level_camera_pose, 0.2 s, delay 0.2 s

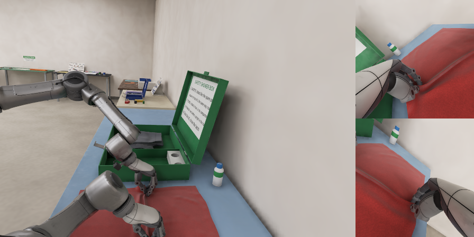R -49 541 529, 5 100 1, 98 -6 18, 0, tips 19 51 129, 23 65 135, 7 64 134, -11 60 132. L -92 540 776, 5 100 0, -98 5 -18, 0, tips 19 -51 130, 33 -60 134, 6 -62 134, -11 -59 131. Base. Camera 557, 2 26 96, 100 -8 0
R488635382505600501598494518000t500500500i500500500m500500500r500500500 L477635444505600500402505482000t500500500i500500500m500500500r500500500 B500500500

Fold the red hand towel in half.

R488636382505600501598495517000t503529483i498475489m499489495r500499500 L477636444504600501402504482000t504469482i489521490m499513494r500502500
